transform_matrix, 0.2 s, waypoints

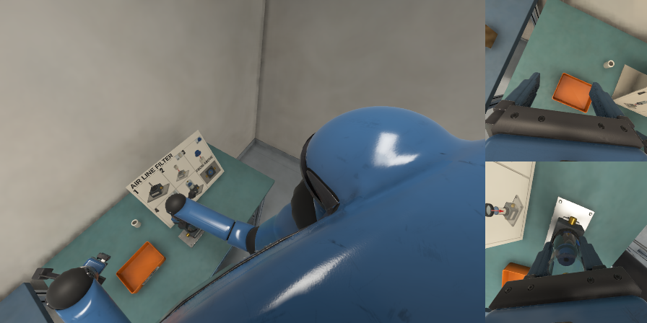R 437 -39 940, 0 0 -100, -70 -72 0, 48. L 443 281 1086, 44 24 -87, 47 -88 0, 94. Base. Camera 87 -49 1762, 45 -39 -80, -65 -76 0
right matrix: 0.719 -0.695 -0.002 0.437 -0.695 -0.719 0.003 -0.039 -0.003 -0.001 -1.000 0.940; gripper: 0.048
left matrix: 0.766 0.469 0.440 0.443 0.406 -0.883 0.235 0.281 0.499 -0.001 -0.867 1.086; gripper: 0.094
base: 0.000 0.000 0.000

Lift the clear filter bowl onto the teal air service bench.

right matrix: 0.956 -0.292 -0.003 0.437 -0.292 -0.956 0.001 -0.039 -0.003 0.000 -1.000 0.942; gripper: 0.039
left matrix: 0.765 0.469 0.440 0.441 0.407 -0.883 0.235 0.282 0.499 -0.001 -0.867 1.086
